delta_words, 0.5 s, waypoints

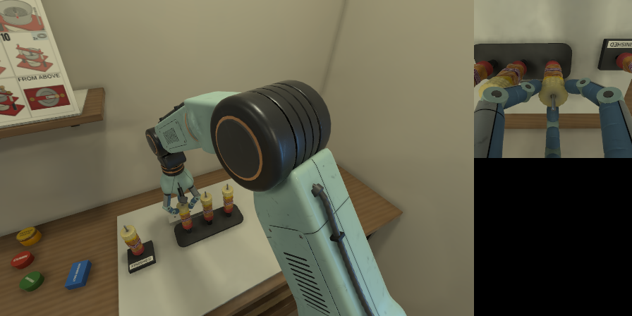R -176 521 426, 0 100 0, -100 0 7, 35, tips 0 -25 147, 22 13 146, -22 12 147. Base. Camera 695, 0 61 79, 100 0 0

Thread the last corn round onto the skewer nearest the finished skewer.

R up 8 open 7t500495500i504503500m496502500 B500500500
